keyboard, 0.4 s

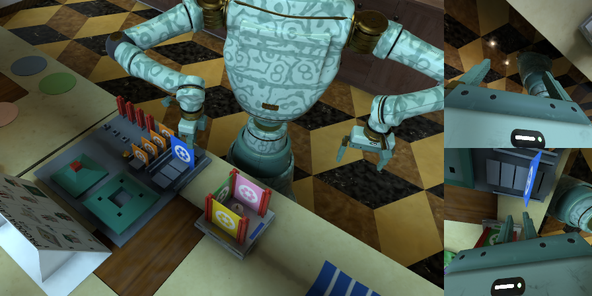R -59 819 759, 0 100 -1, 23 1 97, 21. L 450 791 675, -1 100 1, -97 -1 23, 110. Base. Camera 1009, 3 74 67, 100 -5 0

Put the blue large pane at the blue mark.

R> a24 f20 w34 e15
